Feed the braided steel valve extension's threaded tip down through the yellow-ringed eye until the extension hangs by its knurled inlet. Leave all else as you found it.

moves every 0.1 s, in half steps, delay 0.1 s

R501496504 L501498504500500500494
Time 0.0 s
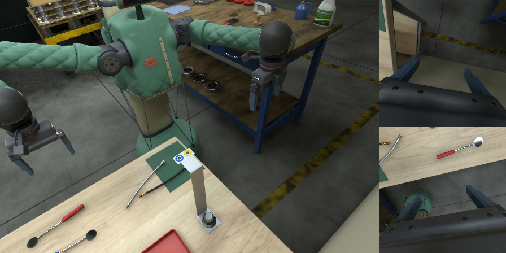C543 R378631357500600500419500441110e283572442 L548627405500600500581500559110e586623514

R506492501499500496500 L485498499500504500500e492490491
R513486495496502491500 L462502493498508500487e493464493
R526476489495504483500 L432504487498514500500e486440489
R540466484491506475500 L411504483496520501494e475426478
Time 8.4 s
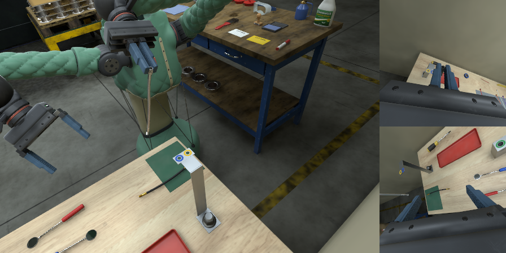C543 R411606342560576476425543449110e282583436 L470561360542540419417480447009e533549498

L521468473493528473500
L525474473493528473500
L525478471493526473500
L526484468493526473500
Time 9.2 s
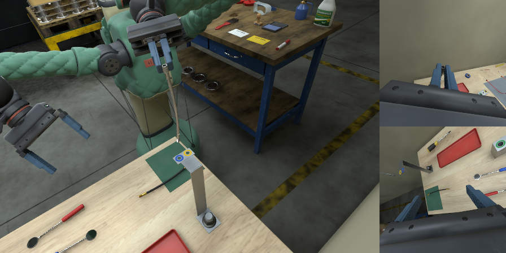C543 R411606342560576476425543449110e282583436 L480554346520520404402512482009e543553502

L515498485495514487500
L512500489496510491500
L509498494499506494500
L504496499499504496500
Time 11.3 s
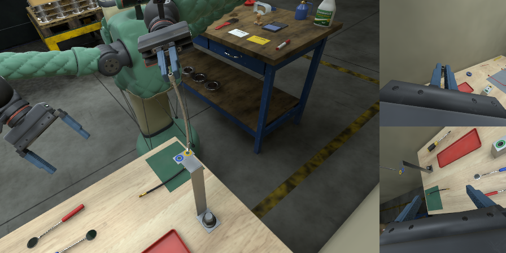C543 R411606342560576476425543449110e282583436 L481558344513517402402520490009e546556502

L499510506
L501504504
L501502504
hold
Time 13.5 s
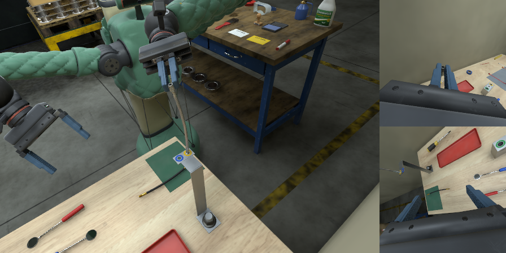C543 R411606342560576476425543449110e282584436 L480564344513517402402519490009e547557502

L498512502
L501516504
L501518504
L501510504
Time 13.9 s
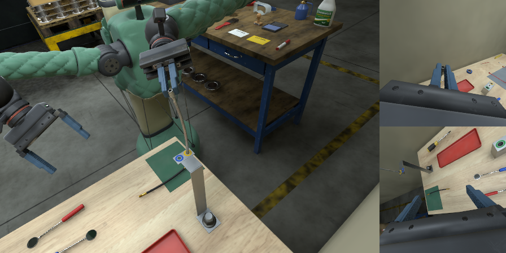C543 R411606342560576476425543449110e282583436 L480567344513517402402520490009e548559501

hold
hold
hold
L504518499503498504500
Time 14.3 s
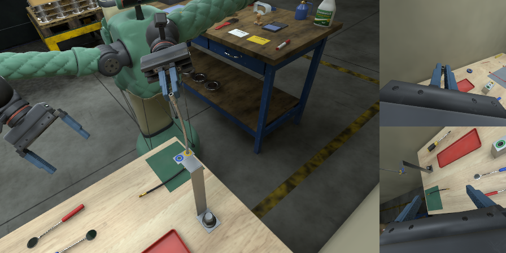C543 R411606342560576476425543449110e282584436 L480569344513517402402519490009e548560501

L509542494506498509500
L510566490507498513500
L511580492509498515500
L509588494511498514500
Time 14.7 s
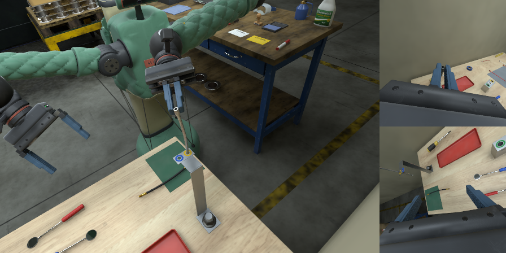C543 R411606342560576476425543449110e282583436 L482582342513523404401512489009e550567497

L508586498511498514500
L507578503511498514500e504544477
L505564505509498513500
L503544506506498509500
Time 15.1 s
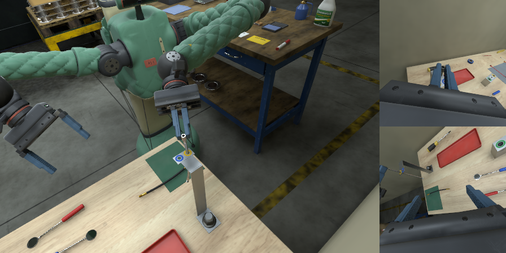C543 R411606342560576476425543449110e282584436 L483598341512531406401504489009e552574495

L501532506505498505500
L501516506503500504500
L499508504
L501500504
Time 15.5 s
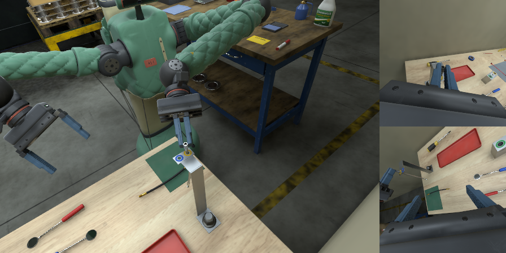C543 R411606342560576476425543449110e282584436 L483605342511534407401500488009e554578494

hold
L501496504
hold
hold
L503500504
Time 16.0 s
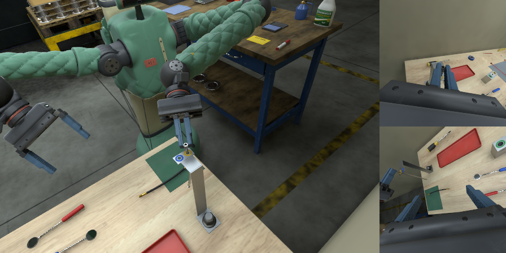C543 R411606342560576476425543449110e282584436 L483605342511534407401500488009e554578494

L503506506
L503506506
L501504504
L501502504
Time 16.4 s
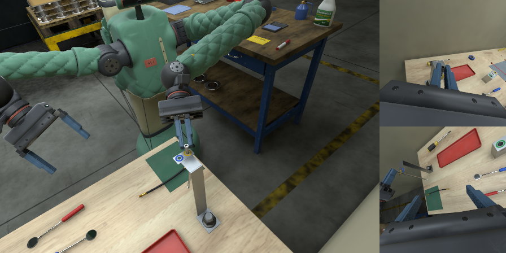C543 R411606342560576476425543449110e282584436 L484606342511534407401500488009e555579494

L501502504
L501500504496500501500
L500500502492500500500
L500498502490500500500
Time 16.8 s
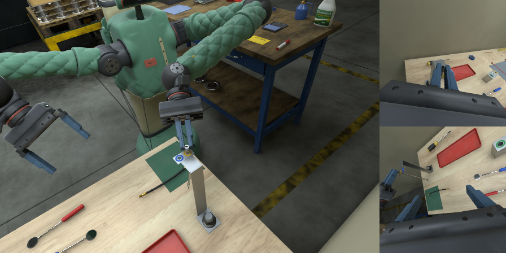C543 R411606342560576476425543449110e282584436 L484607342511532406401500488009e556581494

L500498502492500500500
L499502504494500499500
L499506504496500499500
L499508506
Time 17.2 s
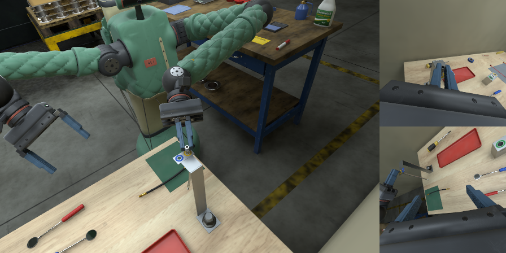C543 R411606342560576476425543449110e282584436 L484608342511528405401500488009e556583494

L499508506
hold
hold
L501496504
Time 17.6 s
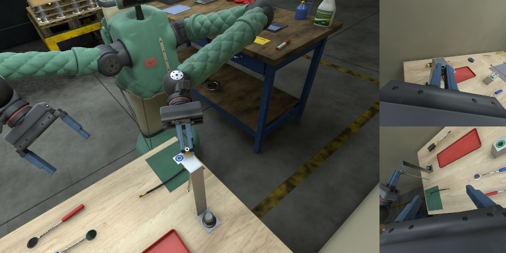C543 R411606342560576476425543449110e282584436 L484610342511527404401500488009e557584493

hold
L501496504500500500521
hold
hold
hold
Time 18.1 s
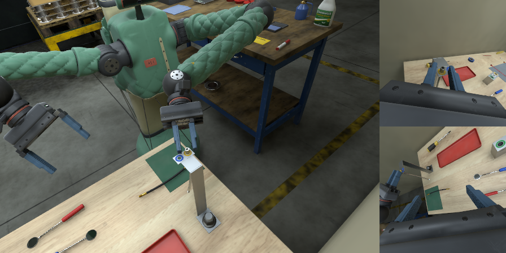C543 R411606342560576476425543449110e282584436 L484610342511527404401500488030e557584494

L501496506
L499492515
L497486527
L496476542
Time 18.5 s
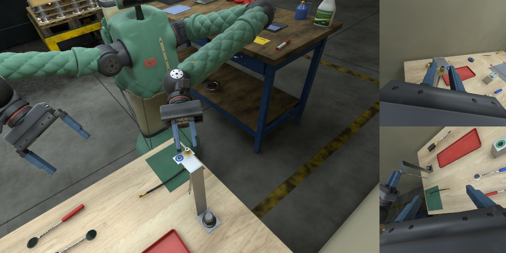C543 R411606342560576476425543449110e282584436 L483609345511527404401500488030e558583495

L496466554
L494458560
L492456563
L495456558
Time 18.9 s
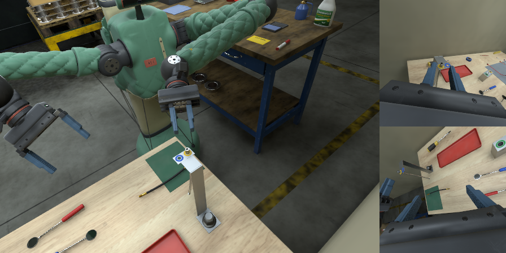C543 R411605342560576476425543449110e282584436 L482602357511527404401500488030e562577502

L496456552
L496464542e501478514
L497474527e497486507
L499484515e495496497
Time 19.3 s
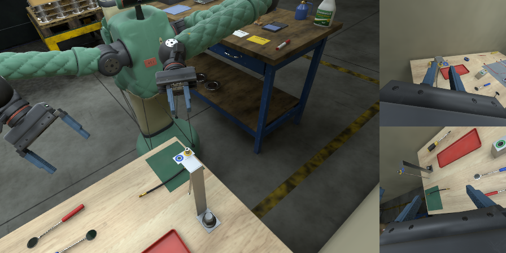C543 R411606342560576476425543449110e282584436 L481594365511527404401500488030e564572507

Le494504491
hold
L501498504
hold
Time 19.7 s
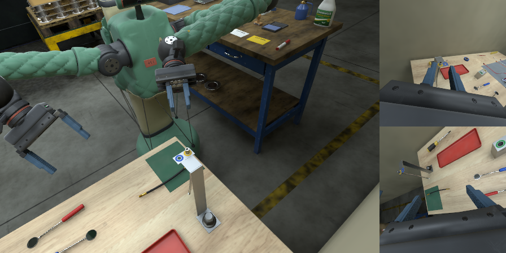C543 R411606342560576476425543449110e282584436 L481594365511527404401500488030e564571507

hold
hold
hold
hold
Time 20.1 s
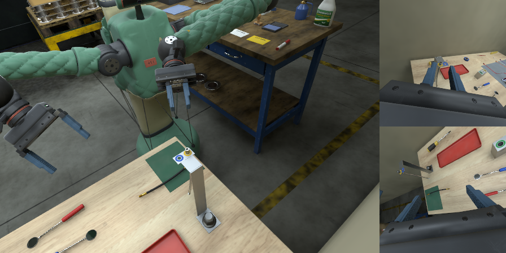C543 R411606342560576476425543449110e282584436 L481594365511527404401500488030e564571508

hold
hold
hold
hold
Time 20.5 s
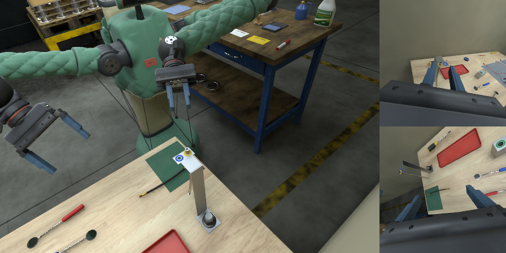C543 R411606342560576476425543449110e282584436 L481594365511527404401500488030e564571507

done
